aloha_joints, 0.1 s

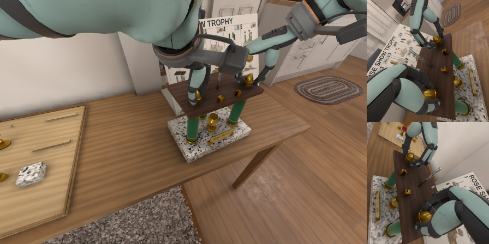R joints 110 70 -50 88 139 -97 11, 621 -162 193, 0 -1 -100, 39 92 -1, 21, tips 13 22 104, 20 56 105, 5 56 106. L joints 140 51 -78 105 112 -90 91, 553 -29 192, 0 0 -100, -91 42 0, 18, tips 14 -24 104, 19 -54 104, 5 -56 104. Torso joints 44. Base. Head 0 21. Camera 318 -1 369, 67 0 -74, 0 -100 0
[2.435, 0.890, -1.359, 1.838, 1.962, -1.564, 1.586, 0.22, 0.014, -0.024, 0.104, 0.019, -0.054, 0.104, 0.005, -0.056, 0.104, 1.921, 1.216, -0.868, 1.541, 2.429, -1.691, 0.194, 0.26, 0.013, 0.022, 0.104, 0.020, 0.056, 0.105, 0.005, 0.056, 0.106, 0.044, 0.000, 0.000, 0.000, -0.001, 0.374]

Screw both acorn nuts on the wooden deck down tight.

[2.280, 0.922, -1.198, 1.800, 2.014, -1.459, 1.079, 0.00, 0.017, -0.057, 0.088, 0.018, -0.040, 0.099, 0.004, -0.041, 0.098, 1.986, 1.297, -0.967, 1.718, 2.167, -1.567, 0.674, 0.03, 0.016, 0.048, 0.094, 0.018, 0.045, 0.101, 0.004, 0.043, 0.100, 0.044, 0.000, 0.000, 0.000, -0.001, 0.375]
